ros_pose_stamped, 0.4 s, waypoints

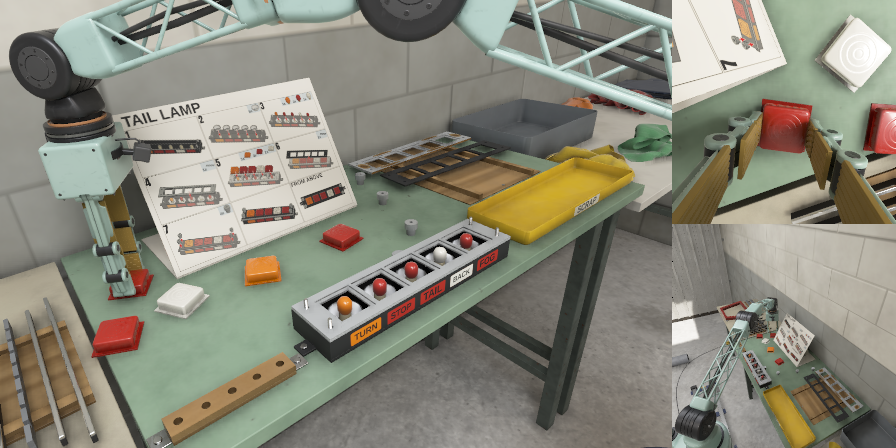R 1099 53 30, 0 0 -100, -33 94 0, 53. Base. Camera 606 619 444, 19 -86 -46, -98 -19 -5
pose: {position: {x: 1.0991, y: 0.0527, z: 0.0301}, orientation: {x: 0.166, y: -0.986, z: 0.001, w: 0.001}}
gripper: {position: 0.0530}
base: {forward: 0.0000, left: 0.0000, turn_left: 0.000}

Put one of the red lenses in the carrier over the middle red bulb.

pose: {position: {x: 1.0700, y: 0.0496, z: 0.1069}, orientation: {x: 0.182, y: -0.983, z: 0.002, w: 0.004}}
gripper: {position: 0.0492}
base: {forward: 0.0000, left: 0.0001, turn_left: 0.000}
